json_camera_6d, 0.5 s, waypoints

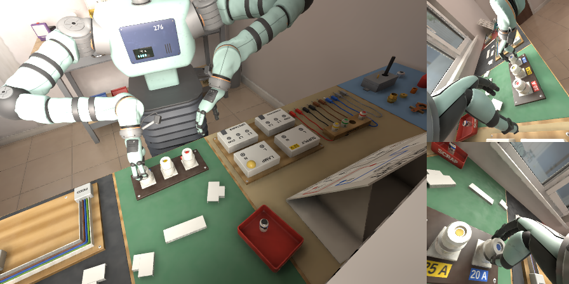R -217 91 696, 11 72 69, 4 69 -72, 25, tips 1 21 103, 19 56 105, 3 61 105. L -14 -57 692, 9 72 68, 59 -59 55, 70, tips 13 2 105, 18 -81 105, 3 -80 106. Base. Camera 584, -9 -72 -69
{"right": {"position": [-0.217, 0.091, 0.696], "rotation": [0.994, -0.102, -0.045, 0.038, 0.688, -0.725], "gripper": 0.025, "thumb": [0.001, 0.021, 0.103], "index": [0.019, 0.056, 0.105], "middle": [0.003, 0.061, 0.105]}, "left": {"position": [-0.014, -0.057, 0.692], "rotation": [-0.799, -0.359, 0.482, 0.595, -0.589, 0.547], "gripper": 0.070, "thumb": [0.013, 0.002, 0.105], "index": [0.018, -0.081, 0.105], "middle": [0.003, -0.080, 0.106]}, "base": [0.000, 0.000, 0.000]}

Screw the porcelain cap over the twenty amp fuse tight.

{"right": {"position": [-0.222, 0.090, 0.694], "rotation": [0.995, -0.084, -0.050, 0.022, 0.689, -0.724], "gripper": 0.029, "thumb": [0.001, 0.018, 0.103], "index": [0.020, 0.058, 0.105], "middle": [0.003, 0.063, 0.106]}, "left": {"position": [-0.015, -0.057, 0.692], "rotation": [-0.799, -0.358, 0.483, 0.595, -0.590, 0.547], "gripper": 0.070, "thumb": [0.013, 0.001, 0.105], "index": [0.018, -0.081, 0.105], "middle": [0.003, -0.080, 0.106]}, "base": [0.000, 0.000, 0.000]}
